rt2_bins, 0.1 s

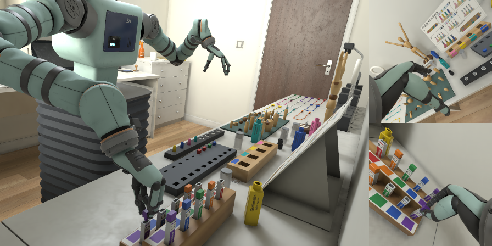R 517 -492 98, 3 2 -100, 98 -21 3, 0, tips 13 30 104, 14 48 105, 5 38 53. L 359 330 266, 0 0 -100, -100 0 0, 81, tips 13 10 103, 18 -89 104, 3 -90 105. Base. Camera 722 -863 396, -36 89 -29, 91 40 10

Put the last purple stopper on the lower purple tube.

0 128 128 128 128 128 128 255 128 128 128 128 128 128 128 128 128 128 128 128 128 128 128 0 128 128 128 128 128 128 128 128 128 128 128 128
